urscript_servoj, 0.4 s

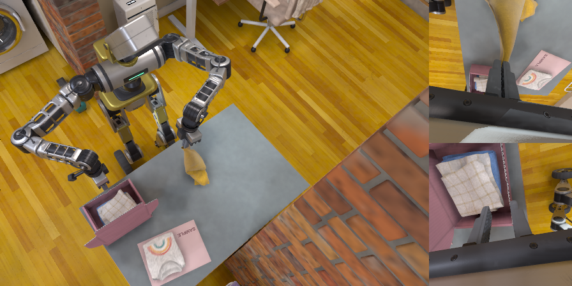R joints 77 74 -65 114 85 -97 -56, 409 -349 172, 15 -2 -99, -99 -6 -15, 30. L joints 109 17 -86 77 107 -91 -28, 488 11 292, 8 -20 -98, 100 0 8, 2. Torso joints 436. Base. Camera 964 -304 1546, -30 30 -90, 57 82 8
servoj([1.3391, 1.3000, -1.1346, 1.9870, 1.4888, -1.6883, -0.9720]) # right
rq_move(185) # right
servoj([1.8966, 0.2964, -1.4926, 1.3388, 1.8630, -1.5927, -0.4867]) # left
rq_move(251) # left
set_torso([0.436])
set_base([0.000, 0.000, 0.0000])

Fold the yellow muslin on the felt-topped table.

servoj([1.3350, 1.3224, -1.1315, 1.9954, 1.4939, -1.6842, -0.9779]) # right
servoj([1.8946, 0.2785, -1.4893, 1.3214, 1.8614, -1.5944, -0.4963]) # left
rq_move(255) # left
set_base([0.000, 0.000, 0.0025])
